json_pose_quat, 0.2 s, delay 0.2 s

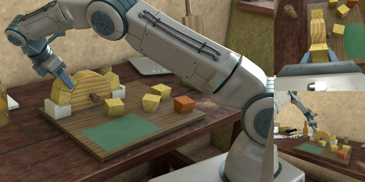R 674 199 122, 9 -57 -82, -99 -16 1, 51. Camera -338 580 569, 77 -50 -40, -52 -85 5
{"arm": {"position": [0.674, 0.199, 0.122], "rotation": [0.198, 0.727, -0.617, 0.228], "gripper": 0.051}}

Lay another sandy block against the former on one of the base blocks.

{"arm": {"position": [0.673, 0.199, 0.121], "gripper": 0.043}}
